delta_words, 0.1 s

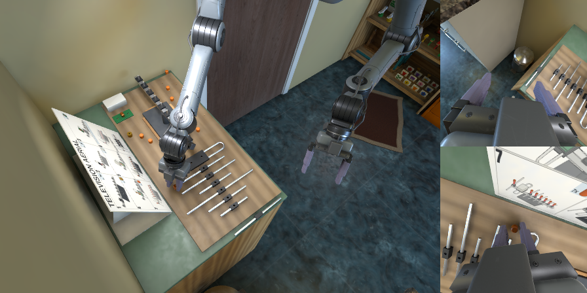R -127 922 423, -8 98 -19, -92 0 39, 28. L 340 760 393, -22 76 -61, -94 0 34, 94. Base. Camera 967, 3 84 54, 100 -4 0

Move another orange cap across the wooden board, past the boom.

R left 12 up 18 away 22 tipaway 2 cw 3 L right 0
